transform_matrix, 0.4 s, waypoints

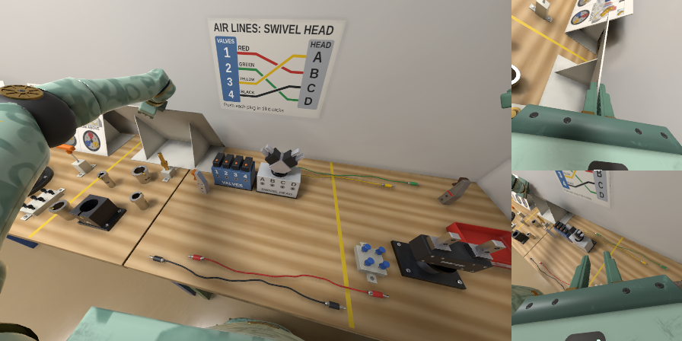R 427 -331 1334, 58 50 -64, 65 -76 0, 26. L 689 513 1134, 40 71 -58, 86 -7 50, 3. Base. Camera 125 10 1433, 70 10 -71, 14 -99 0
right matrix: 0.493 0.647 0.582 0.427 0.416 -0.762 0.496 -0.331 0.765 -0.003 -0.644 1.334; gripper: 0.026
left matrix: -0.312 0.862 0.400 0.689 0.703 -0.074 0.707 0.513 0.639 0.501 -0.583 1.134; gripper: 0.003
base: 0.000 0.000 0.000

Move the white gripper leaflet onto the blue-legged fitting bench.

right matrix: 0.494 0.647 0.581 0.429 0.416 -0.762 0.496 -0.329 0.764 -0.003 -0.646 1.334
left matrix: -0.296 0.869 0.396 0.691 0.698 -0.086 0.711 0.513 0.652 0.487 -0.581 1.132; gripper: 0.043
